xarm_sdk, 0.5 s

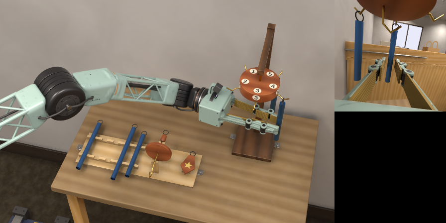R 766 -1029 1034, -17 -99 0, -99 17 0, 32. Camera -459 -1065 2414, 64 21 -74, 27 -96 -3
arm.set_servo_cartesian([765.7, -1029.1, 1034.2, -85.7, -89.8, 165.8])
arm.set_gripper_position(156)

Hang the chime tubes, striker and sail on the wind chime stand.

arm.set_servo_cartesian([775.9, -952.8, 1018.0, -229.1, -84.0, -41.6])
